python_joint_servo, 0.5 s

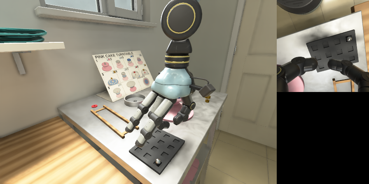R joints -16 37 7 130 -14 12 -44, 506 187 81, 1 3 -100, 19 98 3, 19, tips 0 -22 158, 30 124 157, 0 20 160, -30 124 157. Torso joints 635. Base. Camera 311 463 315, 73 -58 -35, -63 -77 -4
arm.servo_j([-0.282, 0.648, 0.117, 2.275, -0.247, 0.209, -0.763])
arm.gripper.move(0.019)
arm.move_thumb(0.000, -0.022, 0.158)
arm.move_index(0.030, 0.124, 0.157)
arm.move_middle(0.000, 0.020, 0.160)
arm.move_ring(-0.030, 0.124, 0.157)
torso.move(0.635)
base.move(0.000, 0.000, 0.000)

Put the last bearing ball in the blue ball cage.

arm.servo_j([-0.515, 0.744, 0.057, 2.206, -0.216, 0.192, -0.618])
arm.move_thumb(0.000, -0.023, 0.158)
arm.move_index(0.030, 0.124, 0.158)
arm.move_ring(-0.030, 0.125, 0.158)
